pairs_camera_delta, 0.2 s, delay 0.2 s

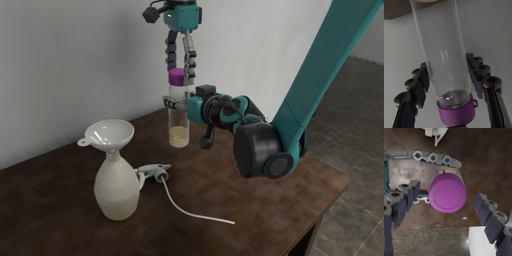R -30 -136 731, -3 85 52, -46 -48 75, 84. L -33 -76 764, -49 -23 84, -86 24 -44, 52. Camera 524, 3 -85 -52

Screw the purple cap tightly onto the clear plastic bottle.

R: position x=+26 y=-49 z=-6 | L: position x=-34 y=-14 z=+11 rotation rx=+0.0 ry=-0.4 rz=-0.3 grip=-9
